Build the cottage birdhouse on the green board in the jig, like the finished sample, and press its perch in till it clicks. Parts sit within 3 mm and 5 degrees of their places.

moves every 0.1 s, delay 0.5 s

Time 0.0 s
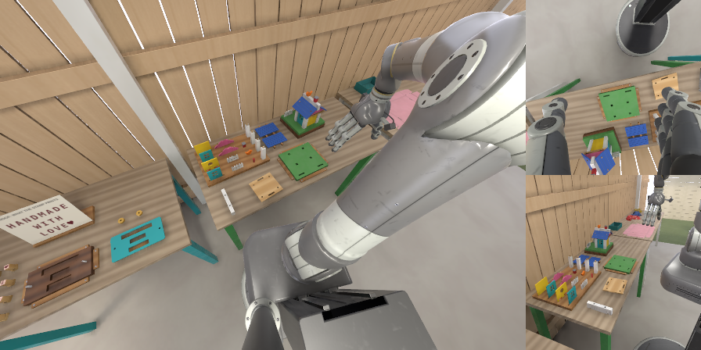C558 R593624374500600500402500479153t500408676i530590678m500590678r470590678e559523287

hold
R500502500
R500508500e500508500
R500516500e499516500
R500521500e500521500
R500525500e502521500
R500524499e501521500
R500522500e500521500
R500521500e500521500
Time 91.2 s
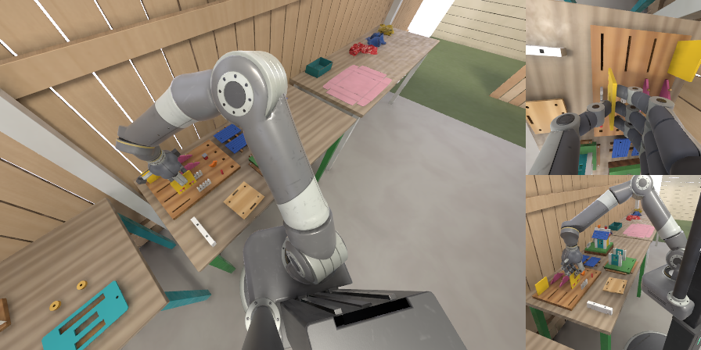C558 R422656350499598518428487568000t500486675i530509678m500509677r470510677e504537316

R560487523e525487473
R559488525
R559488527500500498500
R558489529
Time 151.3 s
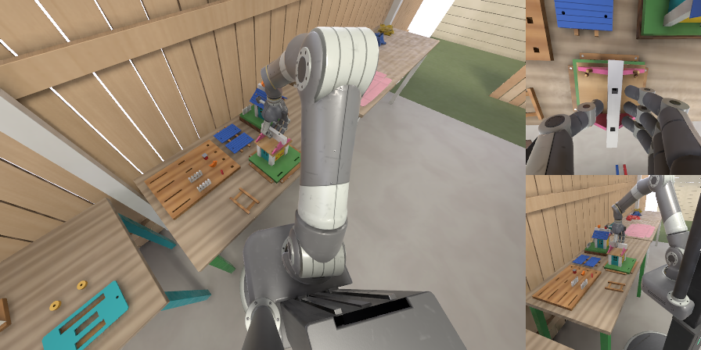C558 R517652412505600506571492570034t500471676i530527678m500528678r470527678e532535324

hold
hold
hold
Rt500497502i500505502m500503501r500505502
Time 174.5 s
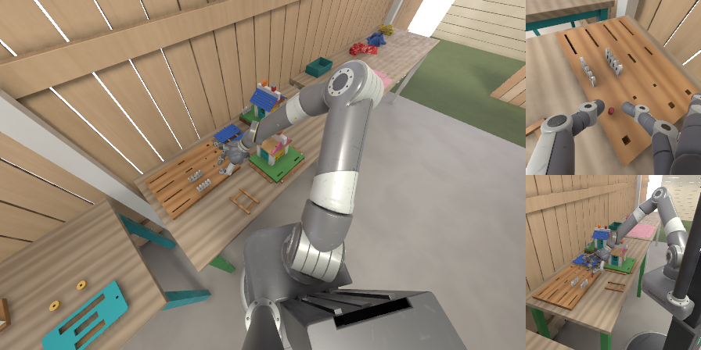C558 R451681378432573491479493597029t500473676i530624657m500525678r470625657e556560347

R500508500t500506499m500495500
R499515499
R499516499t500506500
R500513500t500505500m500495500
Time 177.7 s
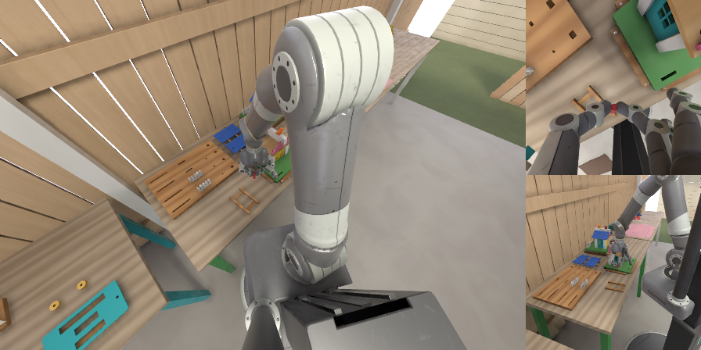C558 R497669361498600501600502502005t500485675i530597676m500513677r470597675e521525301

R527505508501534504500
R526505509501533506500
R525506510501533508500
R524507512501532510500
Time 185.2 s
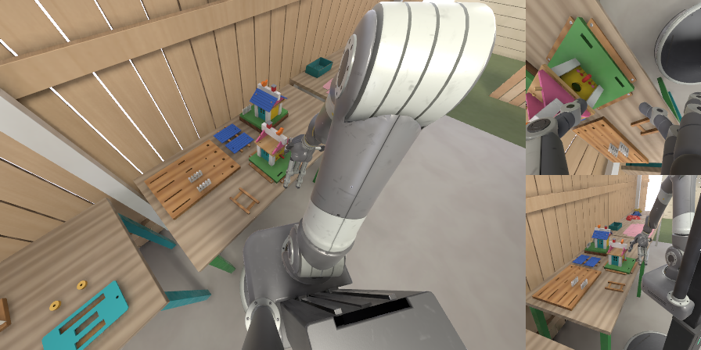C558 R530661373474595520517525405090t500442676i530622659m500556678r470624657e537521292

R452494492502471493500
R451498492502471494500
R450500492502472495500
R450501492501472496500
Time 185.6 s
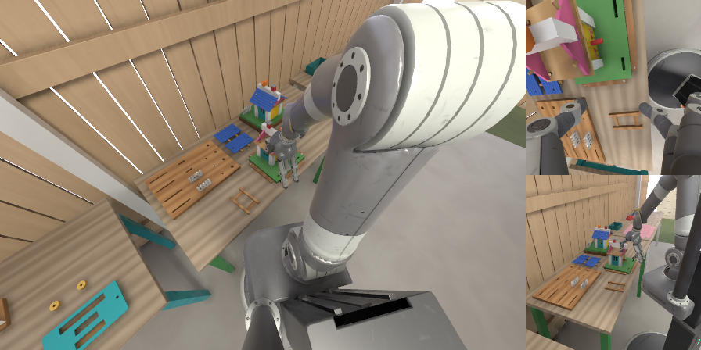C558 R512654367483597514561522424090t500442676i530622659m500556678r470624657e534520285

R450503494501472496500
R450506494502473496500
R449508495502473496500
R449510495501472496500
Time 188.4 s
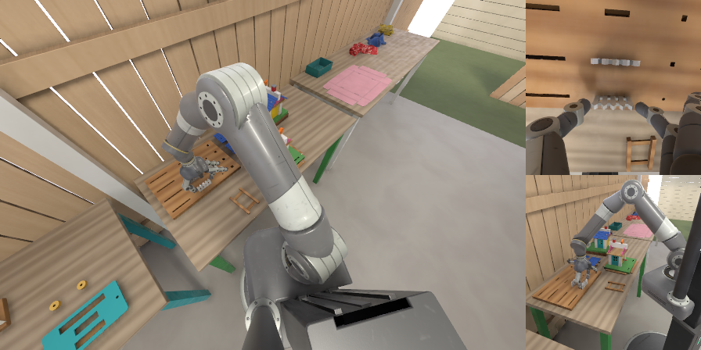C558 R430687357502600502569497572072t500451676i530622660m500546678r470624657e489548321

R501499500t500519497i500492505m500471493r500492506
R501493500t500517498i500492505m500474495r500492505
R501486500500499500500t500516498i500492505m500476495r500492505
R507483501500494500500t500515498i500492505m500477496r500493504
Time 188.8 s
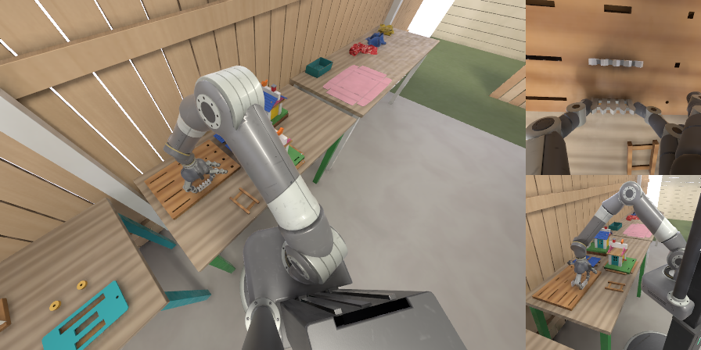C558 R430688357502600502569497572067t500453675i530617663m500544678r470618663e489549322

R514484503500487500500i500492505m500478496r500493504
R524486505499478500500i500492504
R531488507498472499500
R534490508498469499500
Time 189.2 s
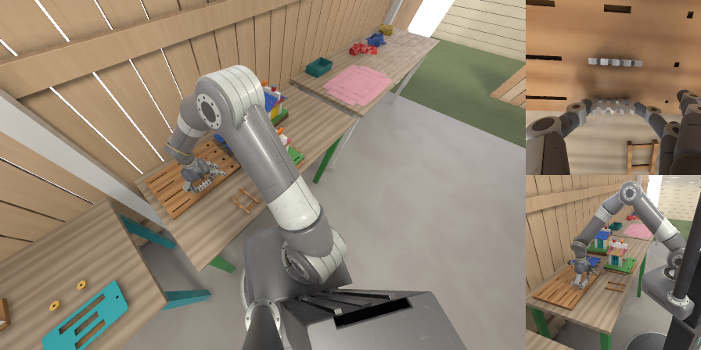C558 R430686357502600502569497572068t500453675i530607669m500544678r470607670e490547320

R535492507499468500500i500498501r500498501e532491506
R535494507499468500500
R536495508499468500500
R535495508499468500500
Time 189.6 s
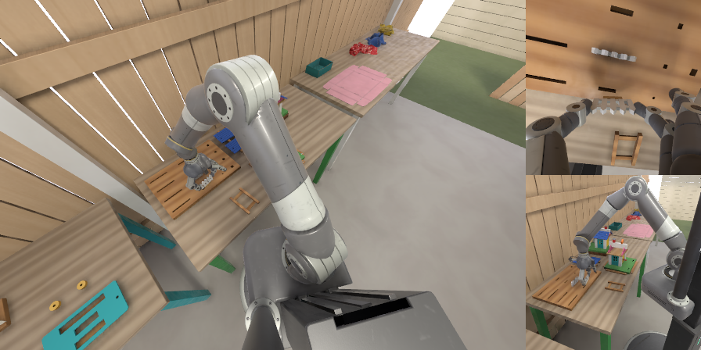C558 R438680359502600502549497587068t500453675i530598675m500544678r470600674e500542321

R535495507499468499500
R535496507499467499500
R535497507499468500500
R535497508499468500500
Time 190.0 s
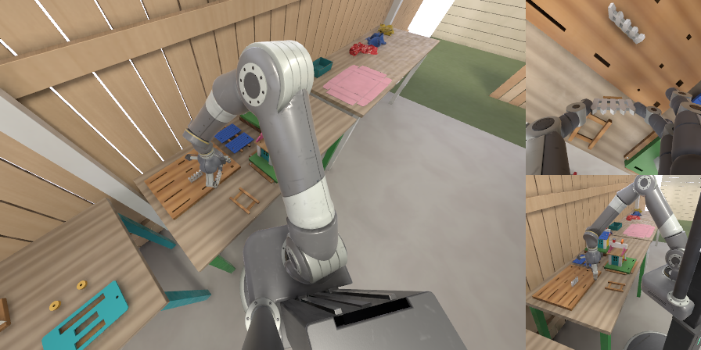C558 R453676362501600502502498600068t500453675i530595676m500544678r470598675e513537323

R535497508499468500500
R535499507499468500500
R535499507499468500500
R535499507500468500500e528500500
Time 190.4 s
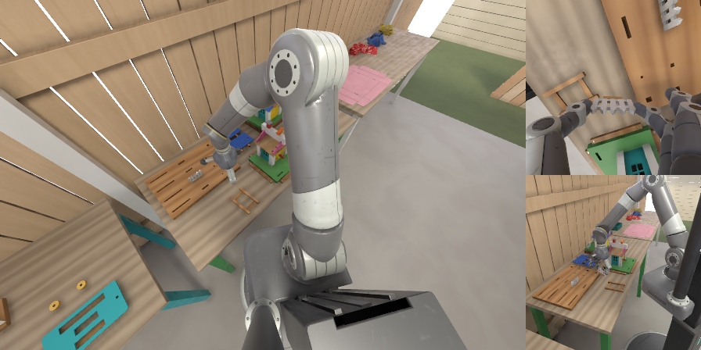C558 R469674366500600501453499588068t500453675i530595676m500544678r470598675e526535322

R535499508500467500500
R535499507499467500500
R535500507499468500500
R535501507500468500500
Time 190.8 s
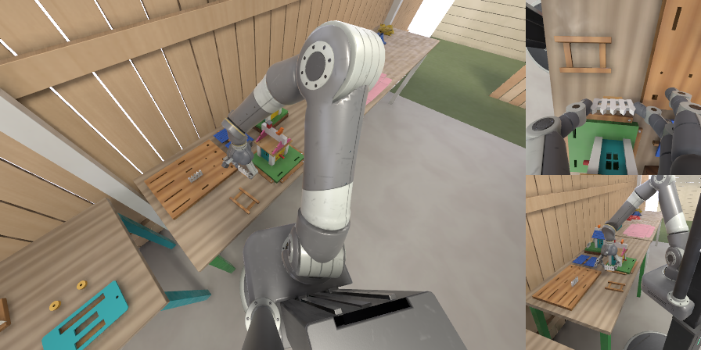C558 R484673369499600500417500555068t500453675i530595676m500544678r470598675e537534322

R535502508500468501500
R535502508500468501500
R535503507500468501500
R533505507501469500500
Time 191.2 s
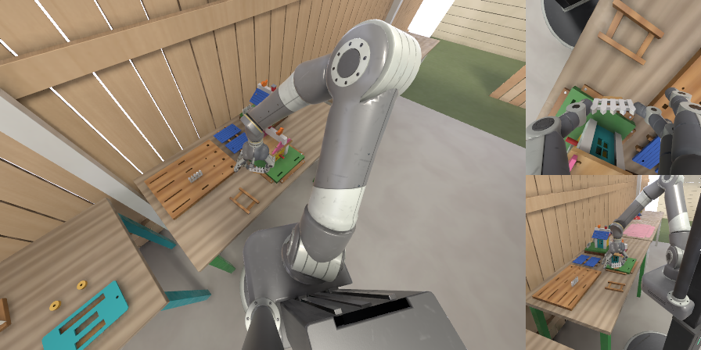C558 R500673372499600499400499508068t500453675i530595676m500544678r470598675e550534321

R529508506501473500500
R520514504500481500500
R512517503500489500500
R505515501
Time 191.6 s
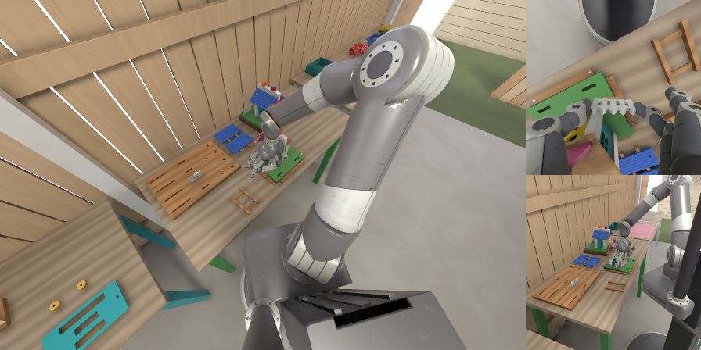C558 R515674376498600498409497460068t500453675i530595676m500544678r470598675e562537320

R501510500500499500500
R500506500e503505505
R500504500
hold
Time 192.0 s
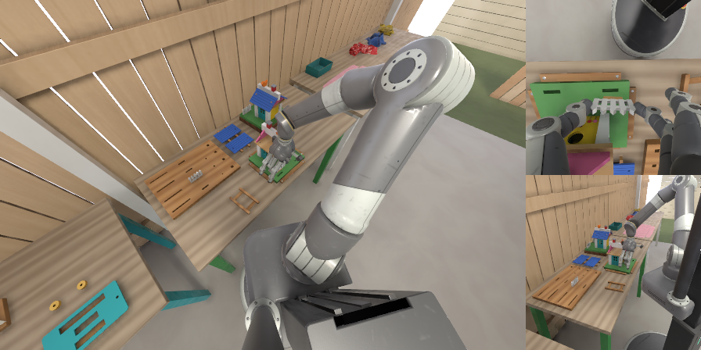C558 R526679378498600498429497430068t500453675i530595676m500544678r470598675e569541323

hold
hold
hold
R499503499500500499500
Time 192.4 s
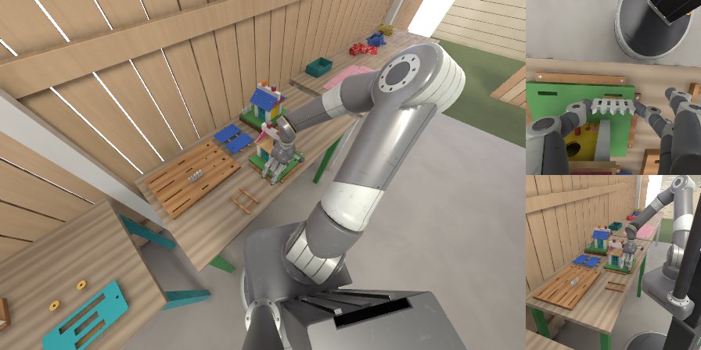C558 R527683378497600498430497428068t500453675i530595676m500544678r470598675e570543325

R498507498
R499508499
R500507500
R500506500
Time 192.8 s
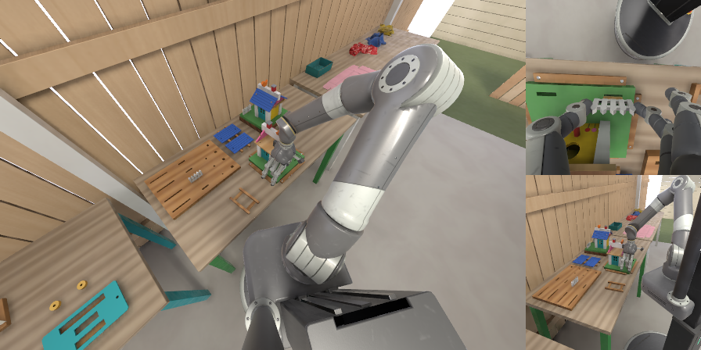C558 R527683378498600498430497428068t500453675i530595676m500544678r470598675e570543325

R500505500
R500504500
R500504500
hold
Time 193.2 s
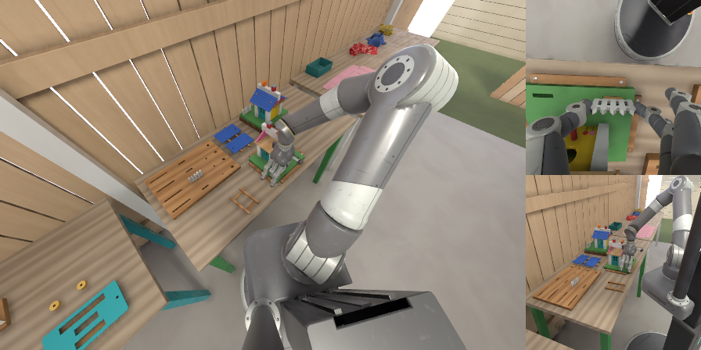C558 R527686378498600498430497428068t500453675i530595676m500544678r470598675e569544327

hold
Rt500511499m500483497r500499500
Rt500504500m500494500
Rt500499500m500501500r500501500
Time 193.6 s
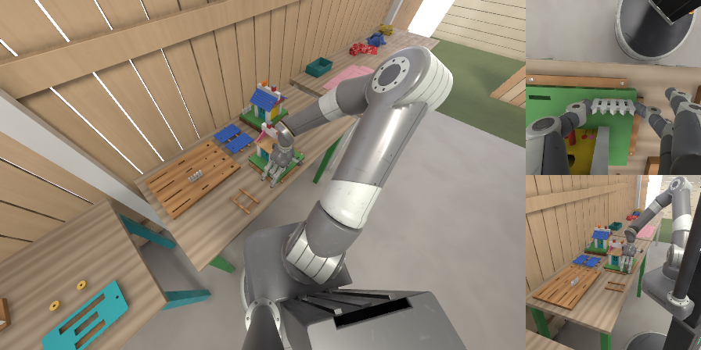C558 R527688378498600498430497428068t500453675i530595676m500544678r470598675e569545329

Rt500498500m500502500r500501500
R500500500t500497500m500503500
Rt500496500m500503500
Rt500491500i500514492m500508500r500513492
Rt500493500i500517491m500507500r500519488
Rt500496500i500519488r500519487
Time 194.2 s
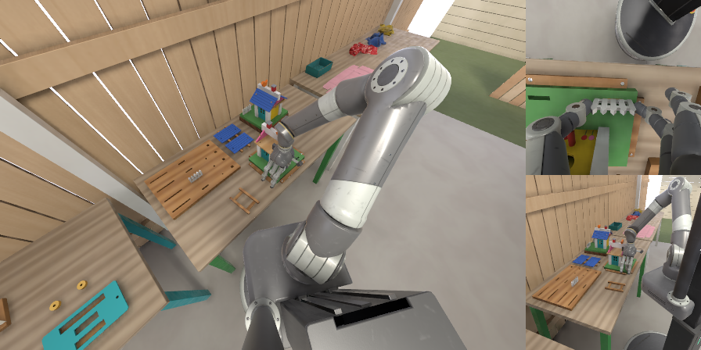C558 R527688378499600498430497428072t500452676i530595676m500546678r470598675e569545329

Ri500516489r500513490
Ri500513490r500508493
R500499500r500506495
R500498500
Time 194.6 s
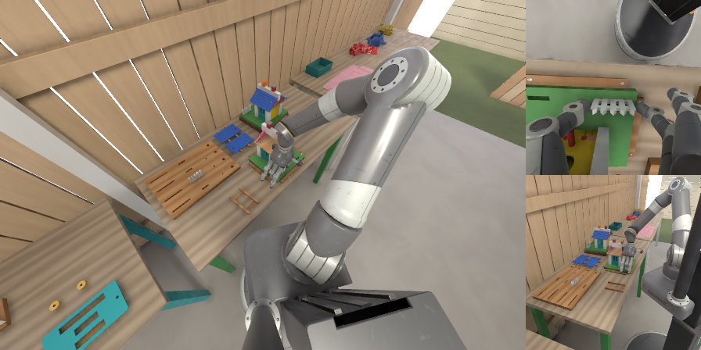C558 R527688378498600498430497428085t500445676i530606671m500553678r470609669e569545329

R500492500i500502498
R500485499500501500500t500498500m500501500
R497479499500503500500
R491477499500507500500
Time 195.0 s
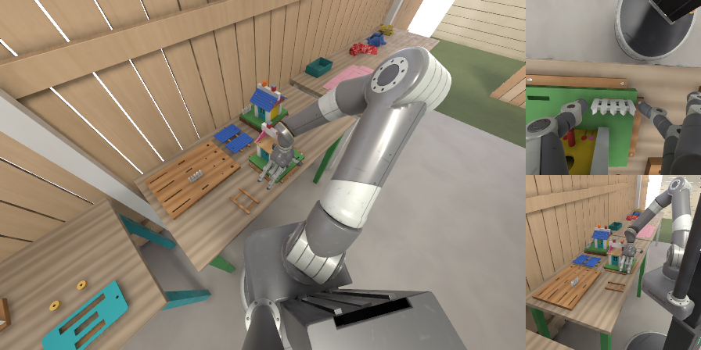C558 R527688378498600498430497428088t500444676i530623659m500555678r470623658e569545328

R480481499500515500500m500501500
R470486499501524500500
R464490498501529501500
R461492497501531502500
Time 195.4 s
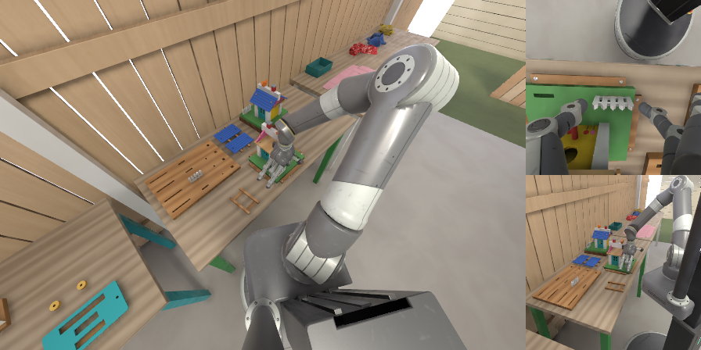C558 R526682378498600498429497430089t500443676i530624657m500555678r470625657e569542325

R461494497501532502500
R461495497501533502500
R460495497500533502500e476497502
R460496497500532502500
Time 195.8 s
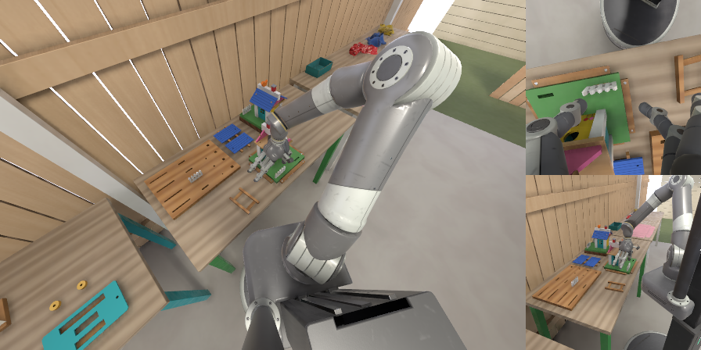C558 R514675377498600500410498457090t500442676i530624657m500556678r470625657e560537322

R461497497501532503500
R461497497501532503500
R461497497500532504500
R461498498500532504500
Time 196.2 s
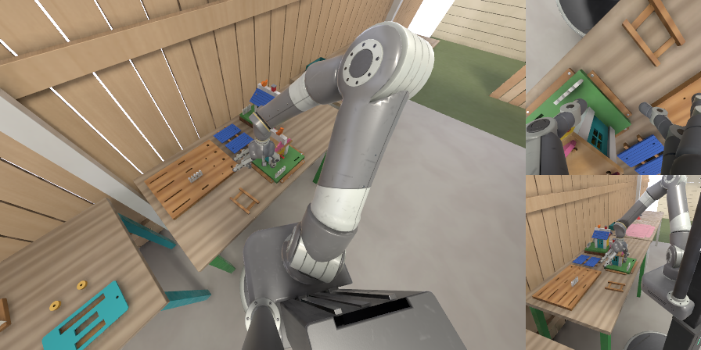C558 R497673376496600503400496506090t500442676i530625657m500556678r470625657e548535322

R461498498500532504500
R460498496500532504500
R460499496500532504500
R461500497499532505500
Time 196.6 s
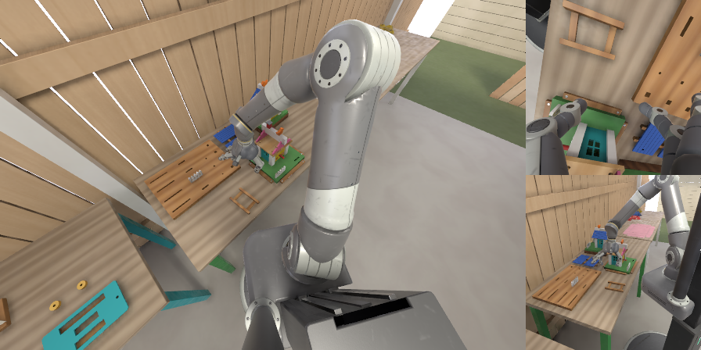C558 R479672374494600506416492553090t500442676i530625657m500556678r470625657e536534322

R461500498499532505500
R461500498500532505500
R460501497500532505500e474506498
R460502496499532505500
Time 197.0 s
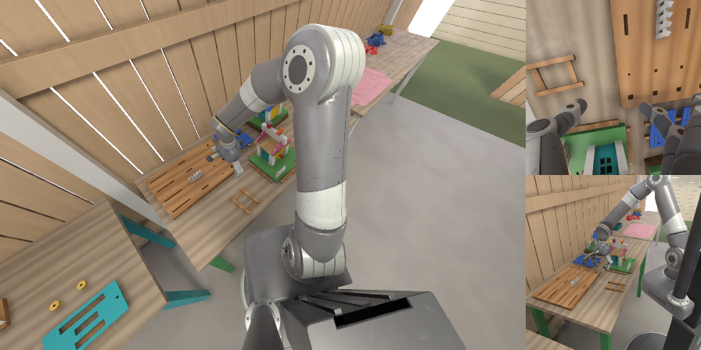C558 R461671373492599509452489587090t500442676i530625657m500556678r470625657e523535322

R461502497499532506500
R461503497499532506500
R461505497499531506500
R463507498499529506500
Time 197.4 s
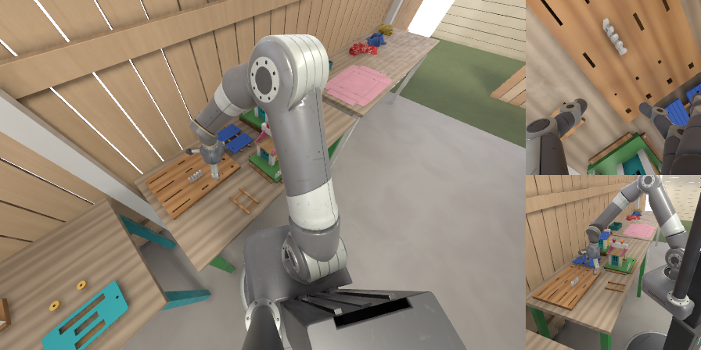C557 R444671372490599512500488599090t500442676i530625657m500556678r470625657e511537321

R471510498499523505500
R480512498499516504500
R490511499500508503500
R498509500
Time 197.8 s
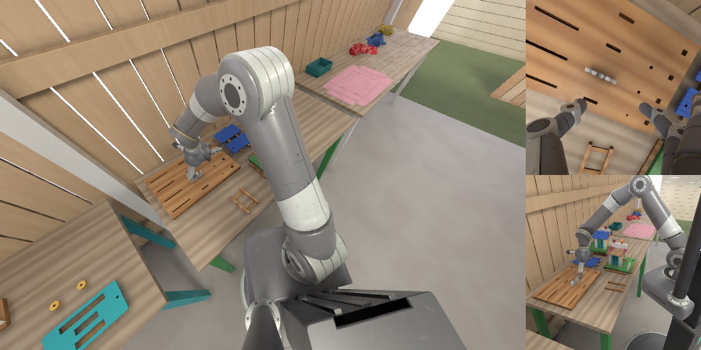C558 R426673371489598514548493587090t500442676i530625657m500556678r470625657e498542319

R501506500
R501504500
hold
hold
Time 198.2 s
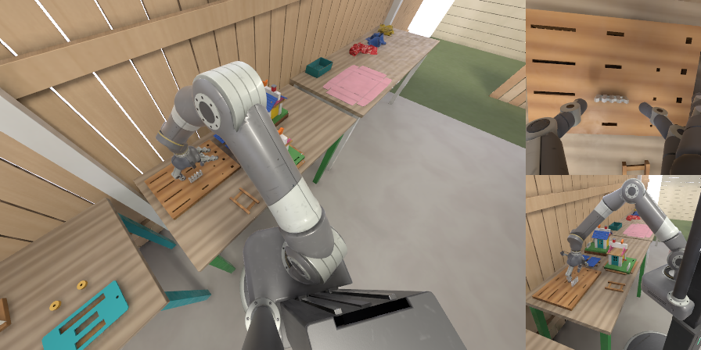C558 R417678370487598516570497572090t500442676i530625657m500556678r470625657e489546318

hold
R500500500
R500501500
R500505500
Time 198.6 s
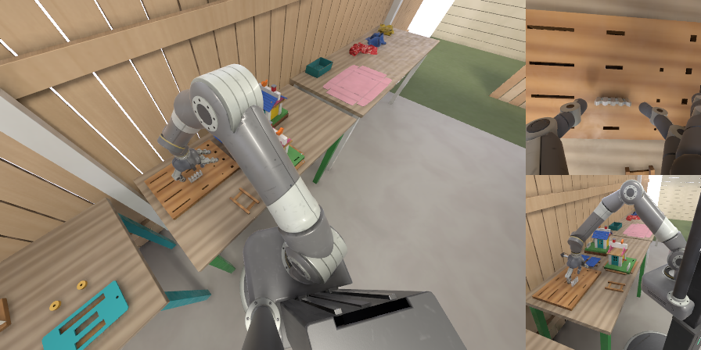C558 R417680370487598516569497572090t500442676i530625657m500556678r470625657e488547319

R501509500t500505500m500496500
R500514500t500512500m500488500
R500517500t500512500m500488500
R500515500t500504500i500499501m500494500
R500509500t500514499i500495505m500480497r500497503
Rt500524495i500493506m500464490r500494505
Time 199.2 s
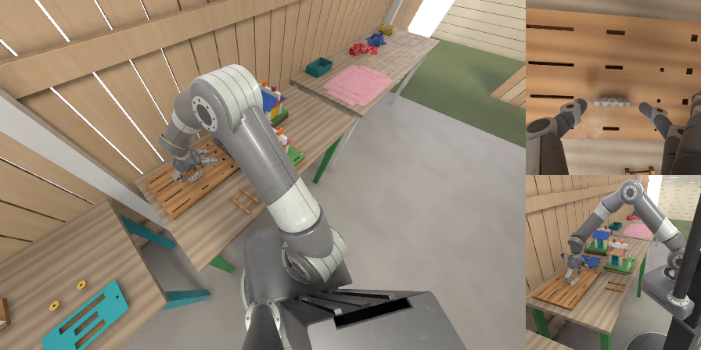C558 R417681370487598516569497572090t500442676i530625657m500556678r470625657e488548319

Rt500531493i500493506m500456486r500491507
R500501500t500526494i500492506m500462489r500492506
Rt500524495i500492506m500465491r500492506
R500499500t500519497i500492506m500472494r500492505
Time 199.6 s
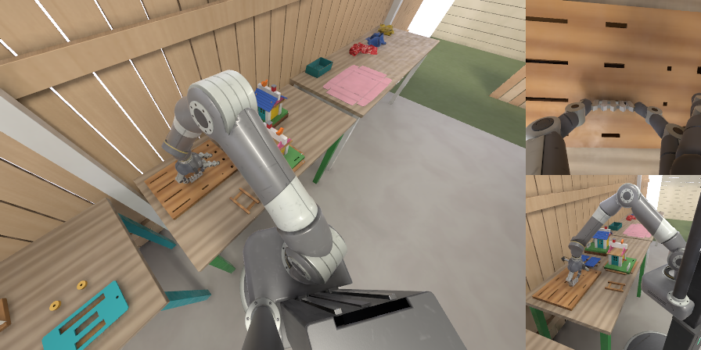C558 R417687370487598516569497572072t500451676i530624657m500546678r470625657e486551320

R500493500t500517497i500492505m500475495r500492505
R501485500t500516498i500493505m500477496r500492505
R506472499t500515498i500495503m500478496r500492505
R512462499500501500500i500496502r500492505
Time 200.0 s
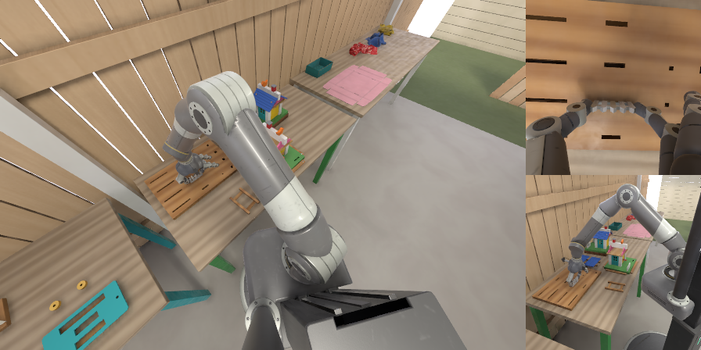C558 R417688370487598516569497572067t500453675i530615665m500544678r470615665e485551321

R524455499i500500499m500479496r500493504
R536453498i500498501
R545457498i500496502r500498501e543470481
R551462499
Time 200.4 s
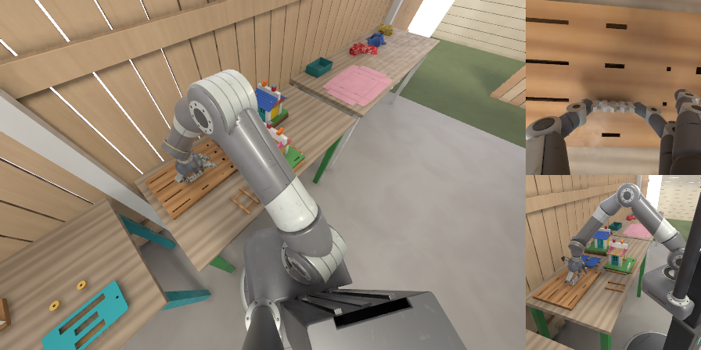C558 R417684370487598516569497572068t500453676i530606671m500544678r470605671e488547318

R554467501
R556469502i500497501m500478496r500499500
R558473503
R559476505i500497501r500499500
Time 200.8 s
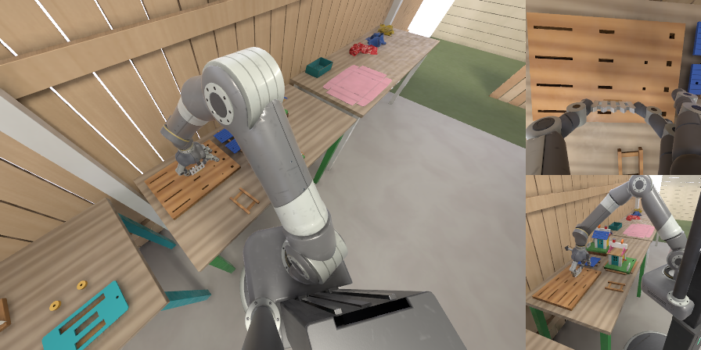C558 R429664369486598517570497571068t500453676i530603673m500545678r470598675e504534310

R559479507i500497501r500498501
R560481509
R561484511
R562487513
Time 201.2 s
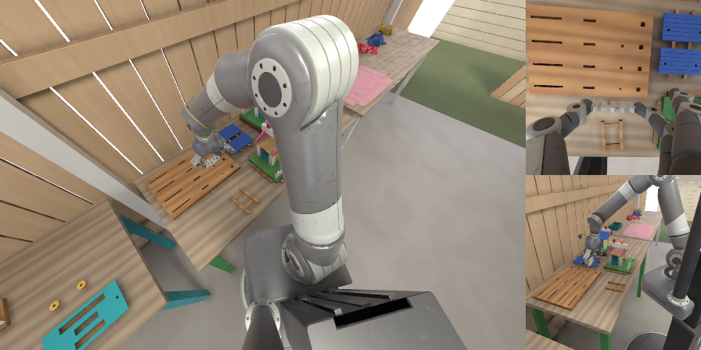C558 R453649370486598517570497571068t500453676i530598675m500545678r470597676e521524298

R561491515
R560494517
R560498520
R560502522t500517497m500474494
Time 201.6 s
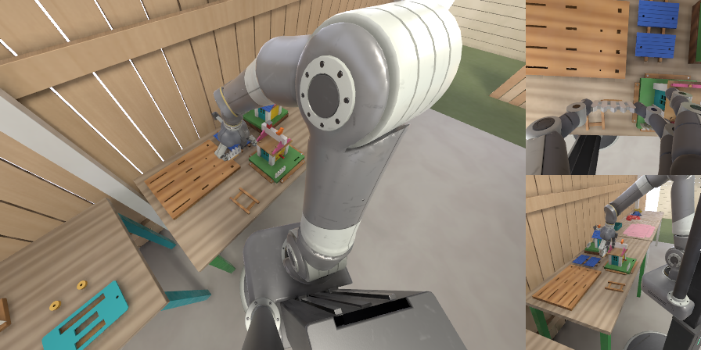C558 R479640373486598517570497572068t500453676i530595676m500545678r470595676e530520287

R558508524t500522496m500467492
R555514525t500526494m500461489
R552522526t500527494m500460488
R549530525
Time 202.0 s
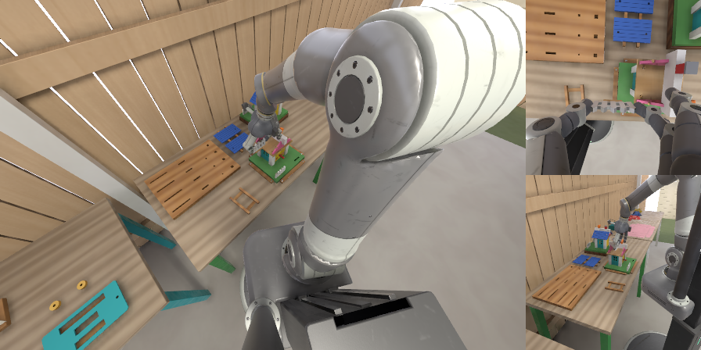C558 R506637380486598517570498572068t500453676i530595676m500544678r470595677e535520286

R542539523t500526494m500461489
R534546521t500525495m500463490
R524553516t500524495m500466491
R516557511t500522496m500468492
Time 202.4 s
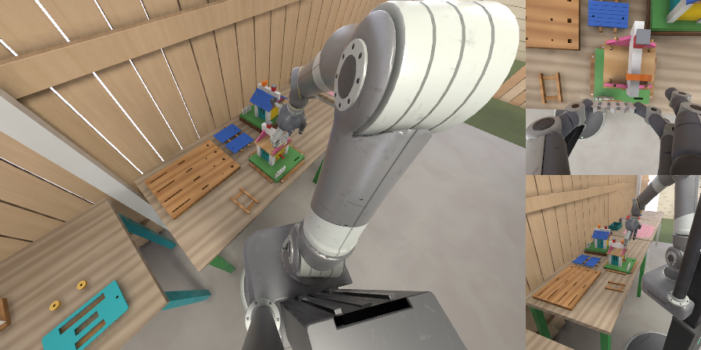C558 R531641391486598516570498572068t500454676i530595676m500544678r470595677e538523298

R509551506t500521496m500470493e515521531
R503542503t500520496m500471493
R499527500
R498514499t500519497m500472494
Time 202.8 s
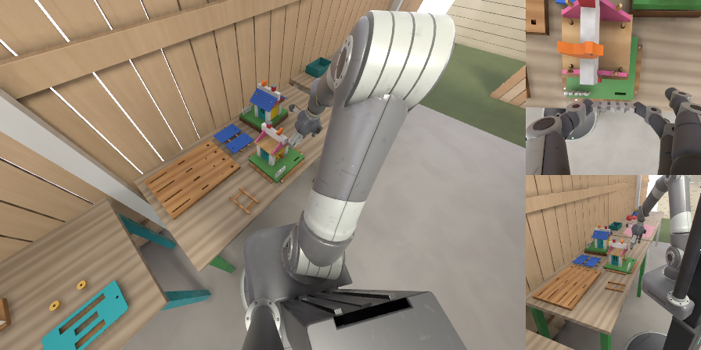C558 R549659401486598515570498572068t500454676i530595676m500544678r470595677e545531317

R499506500
R499503500t500520496m500471493
R499502500t500521496m500470493
Rm500468492
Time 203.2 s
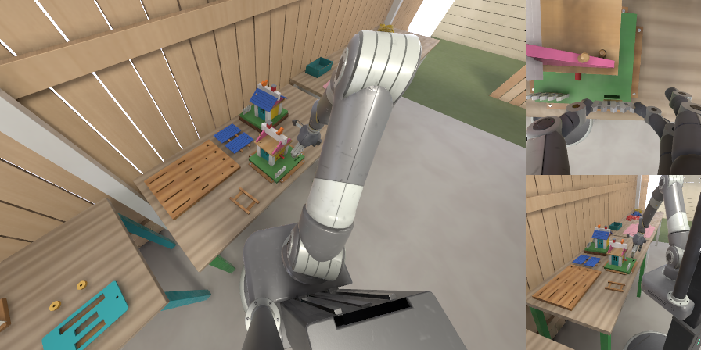C558 R552680403486598516570498571068t500454676i530595676m500544678r470595677e550539328

Rt500522496m500467492
hold
hold
R500503500m500468492
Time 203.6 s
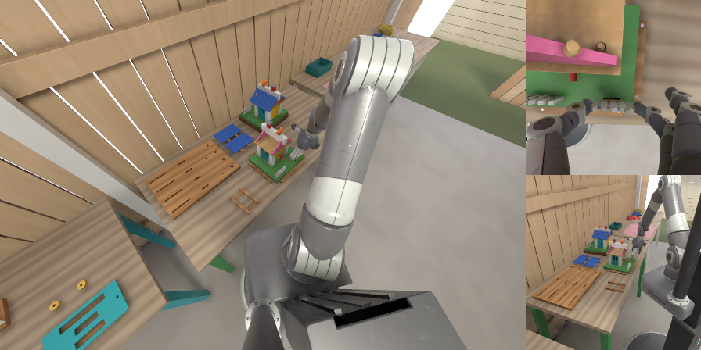C558 R552683403487598516570498571068t500454676i530595676m500544678r470595677e550540329

R500506500
R500508500
R500507500
R500506500
R500504500
R499504500
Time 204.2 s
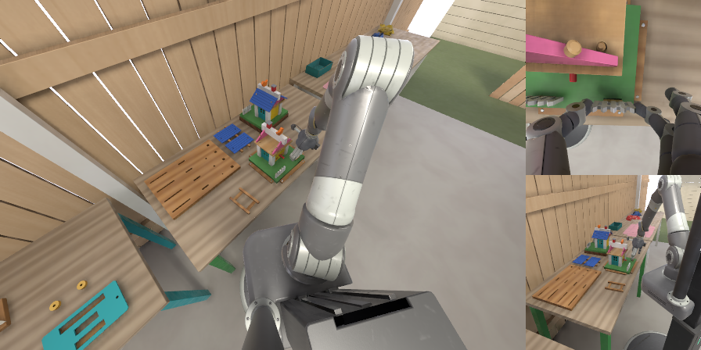C558 R552684403487598516570497571068t500454676i530595676m500544678r470595677e551541330

R500504500
R500502500
hold
hold
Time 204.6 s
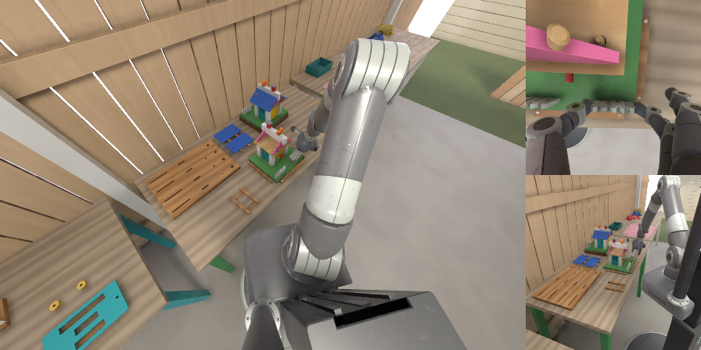C558 R552687403487598516570498571068t500454676i530595676m500544678r470595677e551542332

Rt500516497m500476495
Rt500506499m500492499
Rt500499500m500501500
R500500500t500498500m500502500
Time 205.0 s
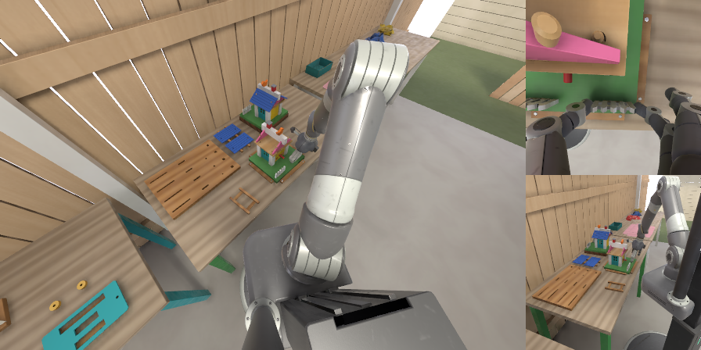C558 R552688403487598516570498571068t500454676i530595676m500544678r470595677e551542332

Rt500496500m500502500
Rt500496500m500503500
Rt500491500i500514493m500508500r500515492
Rt500490500i500530481m500507500r500530480
R500498500t500488501i500526483m500497500r500526482
R500493500t500503501i500510493m500478498r500510493
R500485499t500496500i500505495m500501500r500506495
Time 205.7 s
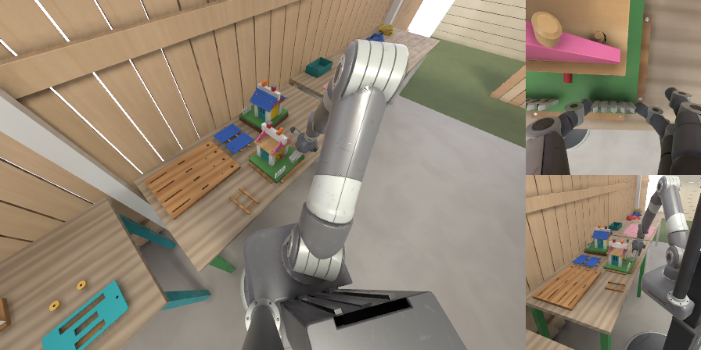C558 R552688403487598516570498571074t500451676i530595676m500548678r470595677e551542332

R500470499t500501499m500508500
R499457500m500508500
R500447500t500503499m500505500
R500443500m500503500
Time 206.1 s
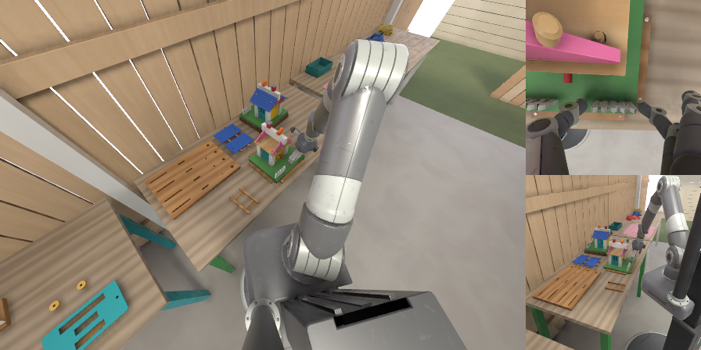C558 R552688403487598516570497571088t500440677i530621660m500551678r470621660e551542331

R500442500t500502500
R500442500
R500443500
R500443501
